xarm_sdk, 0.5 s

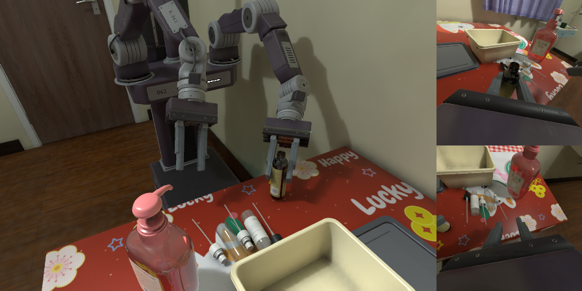R 618 -164 790, 59 -32 -74, -11 -94 32, 37. L 699 18 750, 66 -62 -42, -68 -73 0, 34. Camera 1075 -279 1147, -77 31 -55, 41 91 -6
right.set_servo_cartesian([617.9, -163.7, 789.5, 156.6, -36.3, 7.7])
right.set_gripper_position(290)
left.set_servo_cartesian([699.3, 17.6, 750.2, -179.8, -65.0, -43.4])
left.set_gripper_position(266)

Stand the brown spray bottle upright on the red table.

right.set_servo_cartesian([695.9, -142.9, 757.7, 177.1, -35.5, 2.3])
left.set_servo_cartesian([699.3, 17.5, 750.5, -179.9, -65.0, -43.3])
left.set_gripper_position(228)
